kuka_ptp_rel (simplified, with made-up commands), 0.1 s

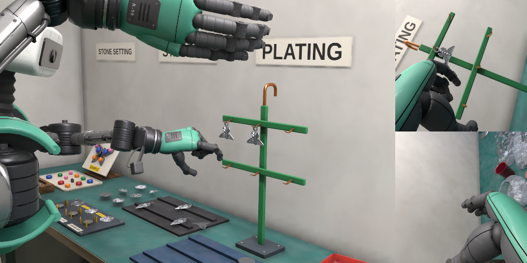R joints 100 125 -24 134 -91 70 -37, 339 -413 551, 97 24 -1, 23 -93 -27, 96, tips 15 -12 123, 21 106 124, 4 106 125, -13 107 122, -28 104 102. L joints 86 48 -74 132 11 -73 44, 558 66 221, 72 17 -68, -64 56 -53, 41, tips 15 -8 122, 15 -85 121, 6 -44 74, -10 -40 65, -21 -39 59. Torso joints 174. Base. Camera 28 -947 497, 44 88 -17, 90 -45 0

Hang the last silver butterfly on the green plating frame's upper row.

L: PTP_REL {A1 0.79, A2 2.10, A3 0.17, A4 -0.68, A5 5.66, A6 3.51, A7 -4.43}
L: GRIP(38.2)
L: SET_thumb({thumb_x -0.1, thumb_y -4.2, thumb_z -6.3})
L: SET_index({index_x 0.0, index_y 2.1, index_z -3.0})
L: SET_middle({middle_x 0.0, middle_y -0.1, middle_z 2.0})
L: SET_ring({ring_x 1.0, ring_y -0.3, ring_z 0.5})
L: SET_little({little_x -1.0, little_y 0.0, little_z 0.6})
